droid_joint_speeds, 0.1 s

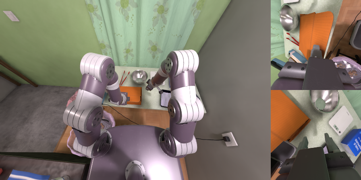R joints -8 33 7 119 -7 -8 -38, 509 -126 925, 47 8 -88, 71 -62 33, 60. L joints -19 23 22 136 0 -34 -78, 397 71 907, 52 -18 -83, -84 8 -54, 0. Torso joints 707. Base. Head 0 55. Camera 14 -1 1572, 57 0 -82, 0 -100 0

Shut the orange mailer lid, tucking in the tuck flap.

[-0.17, 0.47, -0.16, -0.66, -0.60, 0.39, 0.16, 0.36, -0.06, 0.27, 0.24, -0.10, 0.06, -0.42, 0.00, 0.96, 0.000, 0.000, 0.000, 0.00, 0.00, 0.00]
